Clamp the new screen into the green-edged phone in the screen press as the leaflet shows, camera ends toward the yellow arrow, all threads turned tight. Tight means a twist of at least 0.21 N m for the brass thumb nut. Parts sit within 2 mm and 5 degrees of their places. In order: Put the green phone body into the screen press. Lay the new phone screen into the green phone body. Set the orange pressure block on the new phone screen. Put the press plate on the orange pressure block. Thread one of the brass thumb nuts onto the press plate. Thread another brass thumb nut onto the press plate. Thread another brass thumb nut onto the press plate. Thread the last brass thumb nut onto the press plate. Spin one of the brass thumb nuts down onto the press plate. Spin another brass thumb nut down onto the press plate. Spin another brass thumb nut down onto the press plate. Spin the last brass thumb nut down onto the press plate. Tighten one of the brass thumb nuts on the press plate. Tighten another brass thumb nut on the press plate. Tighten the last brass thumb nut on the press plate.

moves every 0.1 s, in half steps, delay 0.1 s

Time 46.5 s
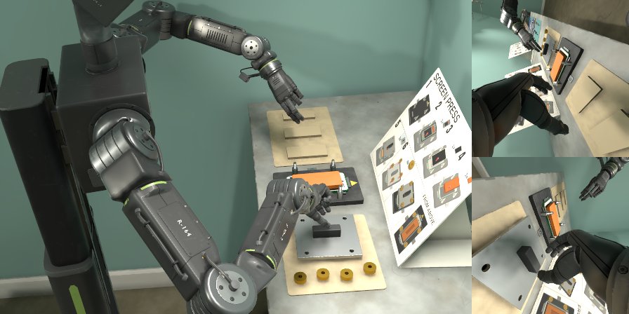C535 R534726508558582501498500600036t513515604i520563605m505563605r492534555l483532550e480686417 L524713602557582507488500599072t513503605i520419606m505418605r492466556l482467550e430662648

hold
hold
hold
L499500498
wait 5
R497512499500502500500
R497526499
R497542499
R497550499
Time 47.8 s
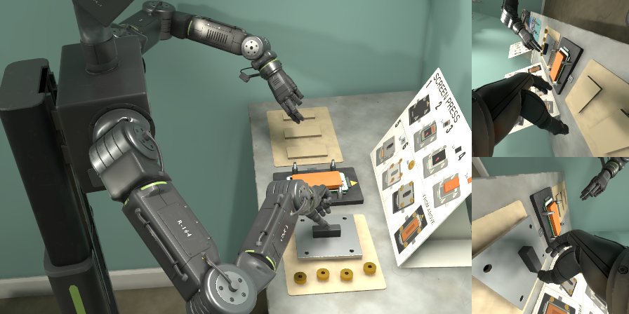C535 R534729508558582501499500600036t513515604i520563605m505563605r492534555l483532550e479688417 L524713602557582507488500599072t513503605i520419606m505418605r492466556l482467550e430662648

R497546499
R497536499
R499522498
hold
hold
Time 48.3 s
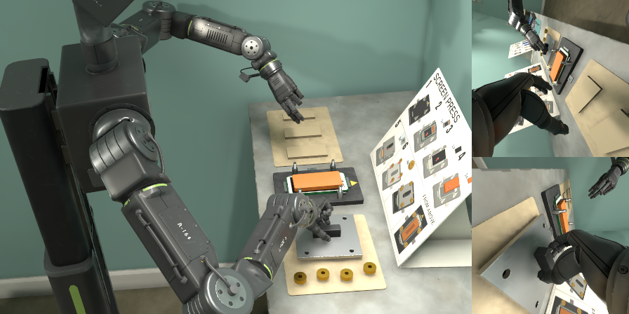C535 R534736508558582501499500600035t513515604i519563605m505563605r492534555l483532550e478690418 L524713602557582507488500599072t513503605i520419606m505418605r492466556l482467550e430662648

R499504498
Ri501501500 L499500498
hold
Rt500505500i501496500m500495500
hold
Rm500495500
R498504496t500504500i501496500m500495500
